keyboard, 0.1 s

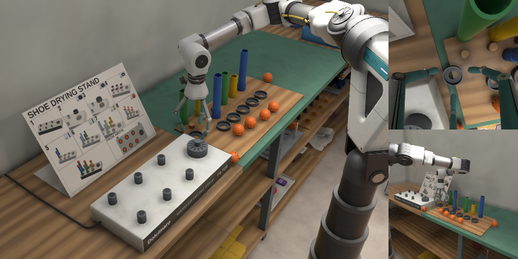R 14 871 1216, 0 100 0, 99 0 16, 81, tips 0 -47 200, 41 24 200, -41 24 199. Base. Camera 1742, 1 58 81, 100 -1 0

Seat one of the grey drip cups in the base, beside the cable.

> f6 x9
